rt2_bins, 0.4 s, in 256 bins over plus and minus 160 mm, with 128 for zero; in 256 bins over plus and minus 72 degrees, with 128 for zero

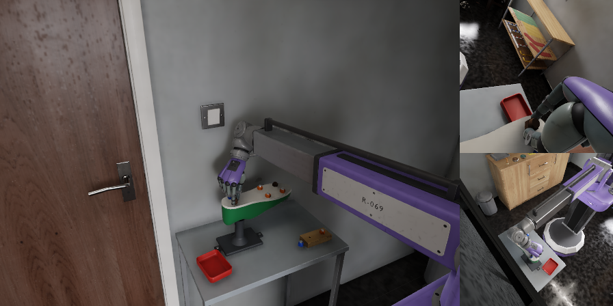R 709 116 209, 1 0 -100, -58 82 0, 0, tips 15 35 122, 16 63 122, 7 33 71, -8 28 64, -17 31 56. Base. Camera -53 488 755, 83 -39 -41, -43 -90 -2

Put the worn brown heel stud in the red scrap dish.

0 128 128 129 128 128 128 255 128 128 128 128 128 128 128 128 128 128 128 128 128 128 128 128 128 128
